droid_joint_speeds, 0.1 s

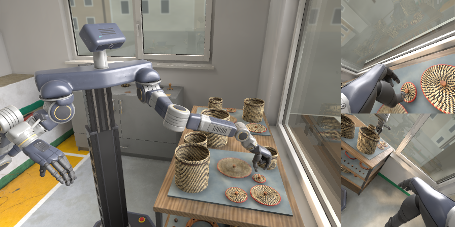R joints 82 63 -51 119 94 -99 -15, 360 -279 262, 2 3 -100, 71 70 3, 96, tips 15 -12 123, 21 106 124, 4 106 125, -13 107 122, -28 104 102. L joints -1 84 107 65 -98 -34 9, 543 557 76, 1 3 -100, -35 -94 -4, 15, tips 15 -26 124, 15 -68 126, 6 -43 74, -10 -40 66, -22 -39 59. Torso joints 635. Base. Camera 1103 -286 752, -79 48 -39, 53 85 -1

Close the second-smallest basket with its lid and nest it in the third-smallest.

[-0.02, 0.05, 0.03, -0.01, 0.04, -0.01, 0.03, 0.00, 0.000, 0.000, 0.000, 0.000, 0.000, 0.000, 0.000, 0.000, 0.000, 0.000, 0.000, 0.000, 0.000, 0.000, 0.000, 0.03, 0.00, 0.11, -0.04, -0.08, 0.09, 0.03, 0.85, 0.000, 0.000, 0.000, 0.000, 0.000, 0.000, 0.000, 0.000, 0.000, 0.000, 0.000, 0.000, 0.000, 0.000, 0.000, -0.014, 0.000, 0.000, 0.00]
